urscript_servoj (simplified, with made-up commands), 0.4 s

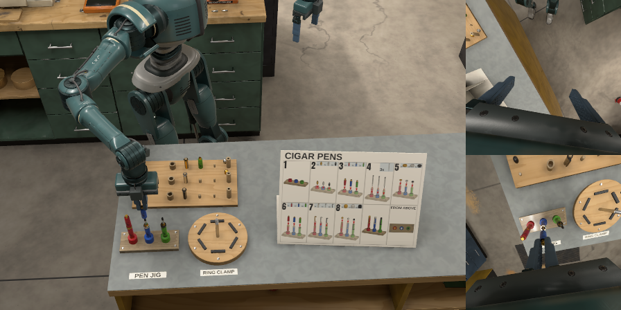R joints 88 81 -89 68 -90 89 -141, 410 -616 190, 0 0 -100, 79 62 0, 7. L joints 120 32 -101 87 -65 97 -126, 479 149 375, 0 0 -100, 0 100 0, 110. Torso joints 492. Base. Camera 1190 -1234 1441, -40 54 -74, 81 58 -1
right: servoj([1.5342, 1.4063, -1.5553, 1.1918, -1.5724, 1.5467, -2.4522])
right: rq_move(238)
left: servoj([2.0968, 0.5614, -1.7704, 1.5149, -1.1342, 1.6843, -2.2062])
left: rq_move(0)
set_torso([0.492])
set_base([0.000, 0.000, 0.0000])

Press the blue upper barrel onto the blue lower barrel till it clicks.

right: servoj([1.4950, 1.4030, -1.5680, 1.1876, -1.5591, 1.4968, -2.4534])
right: rq_move(254)
